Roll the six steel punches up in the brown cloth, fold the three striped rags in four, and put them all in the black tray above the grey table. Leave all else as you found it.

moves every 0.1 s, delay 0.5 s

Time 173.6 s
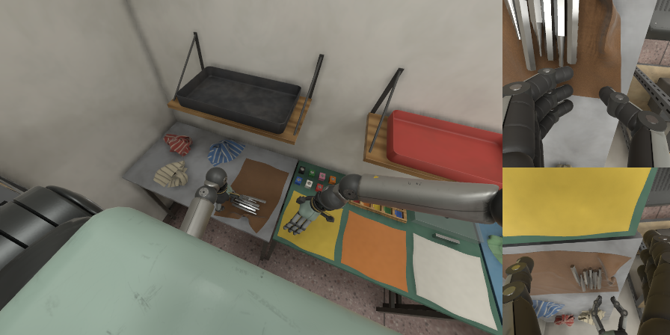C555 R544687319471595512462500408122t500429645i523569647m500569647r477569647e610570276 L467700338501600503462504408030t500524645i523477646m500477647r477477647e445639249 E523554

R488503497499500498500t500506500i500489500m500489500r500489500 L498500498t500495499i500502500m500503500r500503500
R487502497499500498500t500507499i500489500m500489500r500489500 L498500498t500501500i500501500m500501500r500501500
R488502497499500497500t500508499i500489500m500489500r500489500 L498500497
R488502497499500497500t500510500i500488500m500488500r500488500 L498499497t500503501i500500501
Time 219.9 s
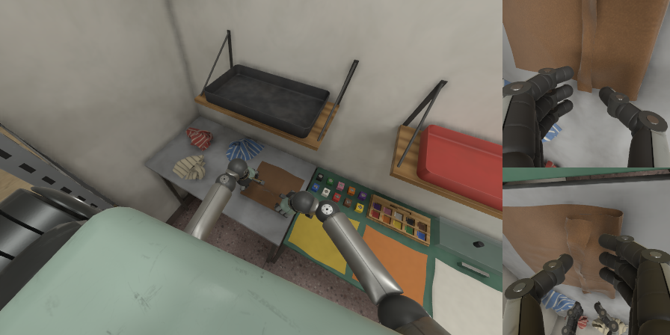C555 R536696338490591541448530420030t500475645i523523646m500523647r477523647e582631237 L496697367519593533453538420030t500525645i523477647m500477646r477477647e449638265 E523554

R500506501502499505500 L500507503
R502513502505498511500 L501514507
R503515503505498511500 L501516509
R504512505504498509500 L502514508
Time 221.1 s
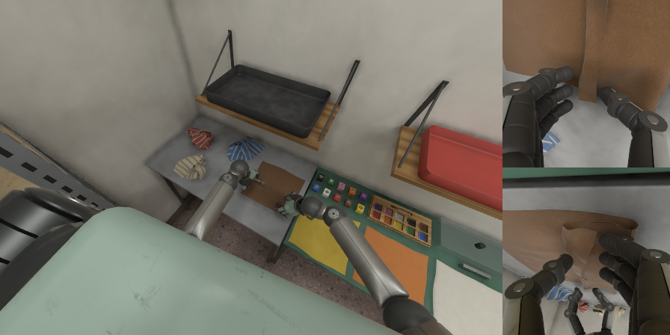C555 R538703342474585546446526420030t500475645i523523646m500523647r477523647e584630237 L497706373519593533453538420030t500525645i523477647m500477646r477477647e451637273 E523554

R507501510501500500500 L504499507
R507501510i500500501 L505499508
R508500510 L505500508
R508500510 L504500508
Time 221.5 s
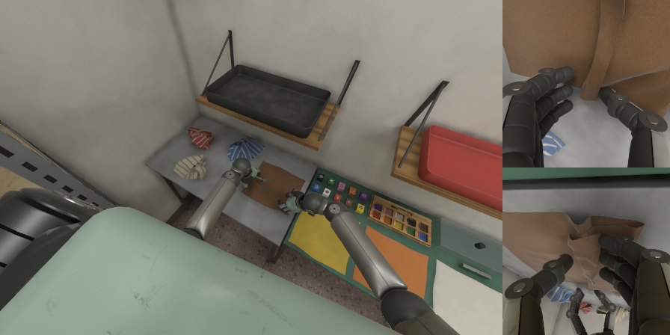C555 R540704346474585546446526420030t500475645i523523646m500523647r477523647e584628241 L499706376518593533453538420030t500525645i523477647m500477646r477477647e452636276 E523554

R507501509 L504500507t500500501
R507501509500500500500 L504499508
R507501510 L504500508
R508501510 L504500508
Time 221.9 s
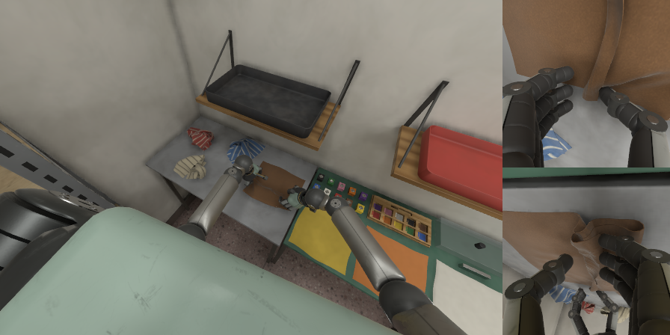C555 R543704351474585546446527420030t500475645i523523646m500523647r477523647e583627246 L502706380519593533453537420030t500525645i523477647m500477646r477477647e454635281 E523554

R508501510 L504500508
R507501509 L504500507
L503500504
hold
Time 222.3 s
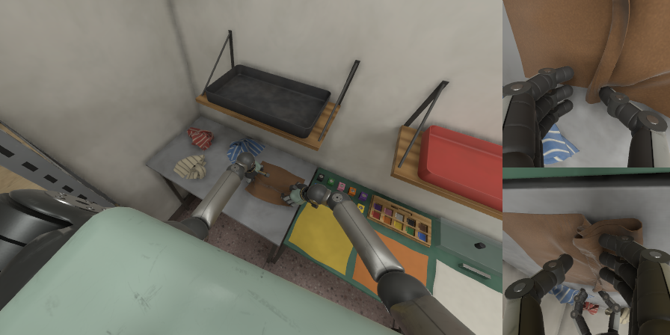C555 R546703356474585546446526420030t500475645i523523647m500523647r477523647e583625250 L503706383518593533453537420030t500525645i523477647m500477646r477477647e456634285 E523554

R501501499 Lt500501500
hold
hold
R498501494 L497500496
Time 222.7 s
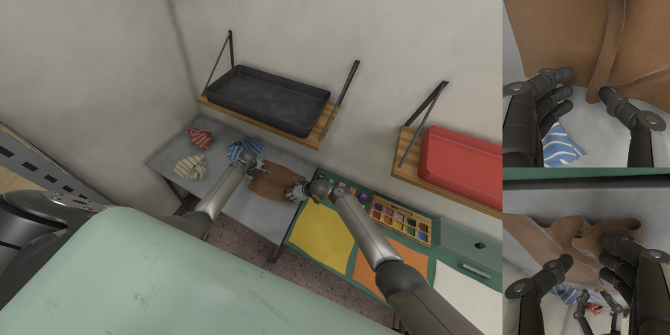C555 R549703360474585546446526420030t500475645i523523647m500523647r477523647e582623254 L505706387518593532453537420030t500524645i523477647m500477646r477477647e457632288 E523554

R495501489 L495500493
R493501487 L495500491
R492500487i500503500 L495499490t500502500
R492500487i500504500e498507488 L495500490
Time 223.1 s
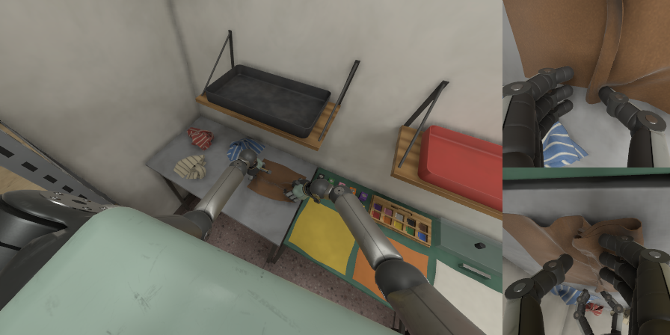C555 R549703360474585546446526420030t500475645i523523647m500523647r477523647e582623254 L505706387518593533453537420030t500524645i523477647m500477646r477477647e457632288 E523554

R493500487 L494500491t500502500
R493500487i500504501 L494499491t500503500
R493500488i500504501 L495500490
R492500488 L496499491
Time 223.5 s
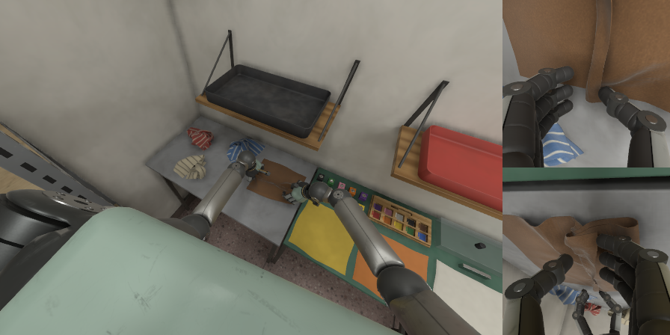C555 R546704356474585546446527420030t500475645i523521646m500523647r477523647e583625249 L503706383519593533453538420030t500524645i523477647m500477646r477477647e455634284 E523554

R493500487 L495500491t500502501
R493500488i500504501 L495500491
R493500488 L495500491
R493500488i500505502 L495500491
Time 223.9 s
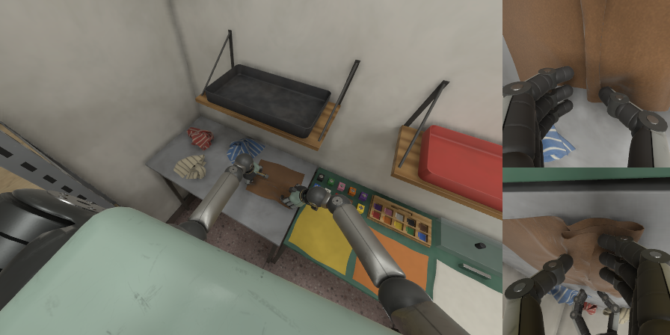C555 R544704351474585546446527420030t500475645i523522646m500523647r477523647e583627244 L501706380519593533453538420031t500525644i523477647m500477646r477477647e453636279 E523554

R493500488 L495500491
R493500488 L495500490
R493500488 L495500491
Lt500502501
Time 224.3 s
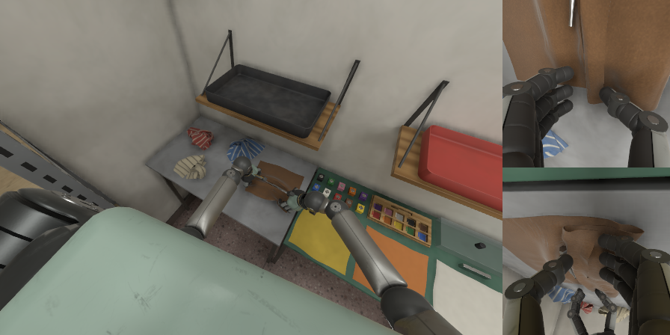C555 R540704346474585546446526420030t500475645i523522646m500523647r477523647e584629240 L499706376519593533453538420030t500525645i523477647m500477646r477477647e452637276 E523554

R498500497 L499500498
hold
hold
R501494503496500498500t500497500i500509501m500504500r500504500 L499493502495496501500t500506501i500496500m500497500r500496500
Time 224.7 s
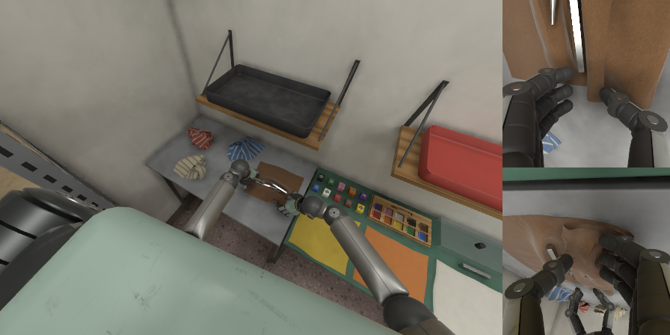C555 R538703341474585546446527420030t500475645i523523647m500523647r477523647e584630236 L497706372519593533453538420030t500525645i523477647m500477646r477477647e450638272 E523554

R502488506491500495500t500493500i500513501m500507500r500507500 L498487504490491502500t500510501i500494500m500494500r500494500
R502490507489500495500i500509500 L498489503489488503500t500507500m500495500
R502496504488500495500i500501499 L497496499489487503500t500503499
R501500502488499495500 L496500497490487504500t500500499
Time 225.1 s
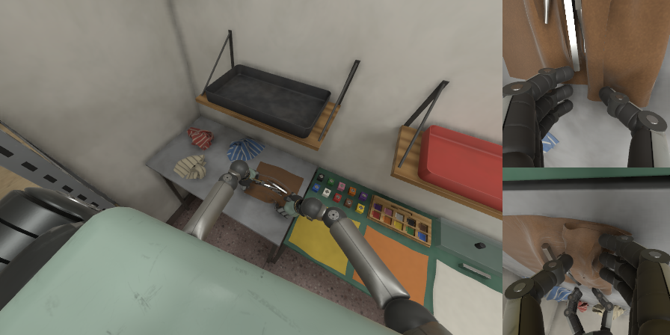C555 R537703340474585546446526420030t500475645i523523647m500523647r477523647e584630235 L497706372518593533453537420030t500524645i523477647m500477646r477477647e450638271 E523554

R501501501487499495500i500497499 L495502496491487504500
R502503501487500495500 L494502496491487504500t500499500
R501503501488500495500 L495503497491488504500
R501504501489499496500 L497505498494491503500
